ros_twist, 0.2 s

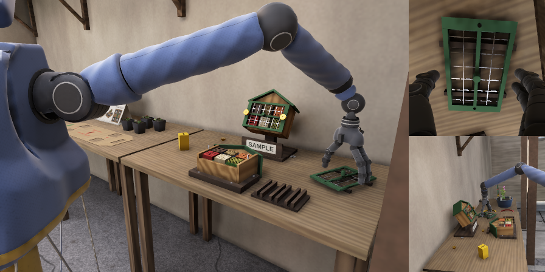R 382 -1100 48, -1 0 -100, -83 -55 1, 148, tips 0 -86 177, 15 84 178, -15 84 178. Base. Camera -648 -688 480, 95 12 -28, 13 -99 -1

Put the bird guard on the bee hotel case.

twist: {linear: {x: 0.006, y: -0.003, z: -0.071}, angular: {x: 0.02, y: -0.03, z: 0.04}}
gripper: {position: 0.142}
thumb: {thumb_x: 0.000, thumb_y: 0.020, thumb_z: -0.005}
index: {index_x: 0.000, index_y: -0.022, index_z: 0.001}
middle: {middle_x: 0.000, middle_y: -0.026, middle_z: 0.001}
cmd_vel: {linear: {x: 0.000, y: 0.000}, angular: {z: 0.00}}
